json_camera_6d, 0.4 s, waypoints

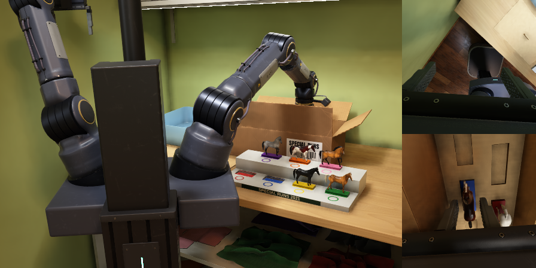R 408 5 1605, 4 95 30, -52 27 -81, 35. L -443 -353 1395, 4 95 30, 100 -5 3, 110. Base. Camera 565, -4 -95 -30
{"right": {"position": [0.408, 0.005, 1.605], "rotation": [0.854, 0.117, -0.506, -0.518, 0.275, -0.810], "gripper": 0.035}, "left": {"position": [-0.443, -0.353, 1.395], "rotation": [-0.042, -0.295, 0.954, 0.998, -0.053, 0.027], "gripper": 0.110}, "base": [0.000, 0.000, 0.000]}

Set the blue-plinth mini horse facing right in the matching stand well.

{"right": {"position": [0.407, 0.004, 1.605], "rotation": [0.855, 0.116, -0.506, -0.517, 0.276, -0.810], "gripper": 0.013}, "left": {"position": [-0.443, -0.353, 1.395], "rotation": [-0.042, -0.296, 0.954, 0.998, -0.054, 0.027], "gripper": 0.110}, "base": [0.000, 0.000, 0.000]}
